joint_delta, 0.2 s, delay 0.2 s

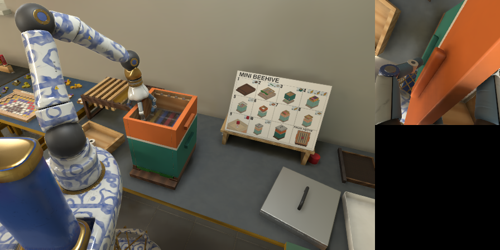R joints -30 29 -65 122 28 46 60, 388 -176 256, -4 -11 -99, -36 -93 11, 74, tips 0 -40 147, 42 22 146, -42 23 146. Torso joints 584. Base. Camera -487 -352 884, 78 -2 -62, -2 -100 0

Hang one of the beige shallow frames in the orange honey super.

R532471511488511535473491t500500500i494498501m506498501 B500500500
